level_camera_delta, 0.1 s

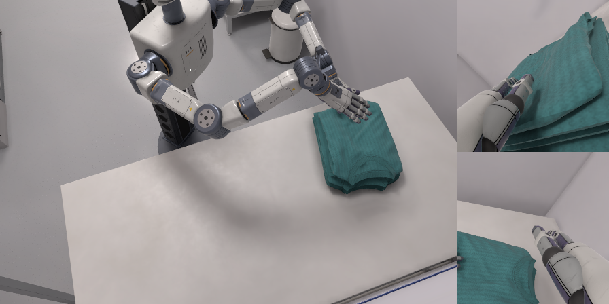R 315 994 679, 8 99 12, 96 -4 -28, 29, tips 56 104 74, 27 143 96, 4 154 102, -18 145 97, -40 123 85. L 422 1292 866, 21 92 -34, -47 40 79, 29, tips 55 -104 74, 27 -143 97, 4 -153 102, -17 -142 101, -40 -124 84. Base. Camera 1333, -3 89 46, 100 4 0

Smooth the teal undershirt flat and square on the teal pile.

R500500500500500500501t500500500i500500500m500499501r500499500l500500500 L500505500500500500499t500500500i500500500m500500500r500497496l500501501 B500500500
